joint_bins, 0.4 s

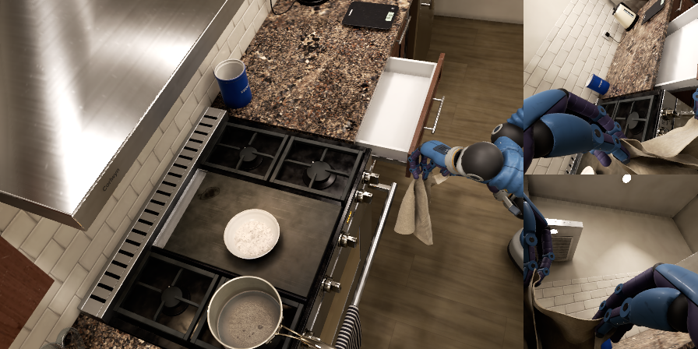R joints 42 7 -45 99 98 97 -73, 799 -98 1102, 89 -46 -5, -31 -68 67, 0, tips 10 40 142, 21 44 142, 5 49 145, -11 42 138. L joints 100 19 -81 67 114 -58 -43, 896 -75 1197, 21 -18 -96, -8 98 -20, 0, tips 14 -37 144, 22 -50 143, 6 -52 143, -10 -44 138. Torso joints 367. Camera 1418 565 2310, -9 -61 -79, -92 36 -17

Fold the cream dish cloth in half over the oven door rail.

127 149 130 161 166 100 84 0 128 128 128 128 127 127 128 128 128 128 128 128 128 128 128 128 128 128 128 0 128 128 128 128 128 128 128 128 128 128 128 128 128
